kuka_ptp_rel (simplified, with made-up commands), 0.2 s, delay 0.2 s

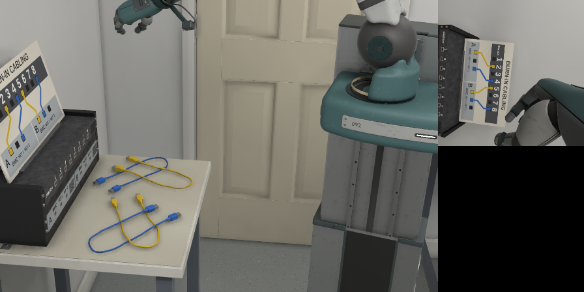R joints 96 22 112 -13 -62, -29 -618 495, -58 -46 -67, 62 -78 0, 11, tips 15 29 125, 15 65 125, 6 44 75. Torso joints 936. Base. Camera 1351 138 949, -84 -32 -44, -36 93 1

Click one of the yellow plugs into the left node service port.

PTP_REL {A1 0.00, A2 0.02, A3 -0.14, A4 0.14, A5 0.00}
SET_torso({t1 -16.7})
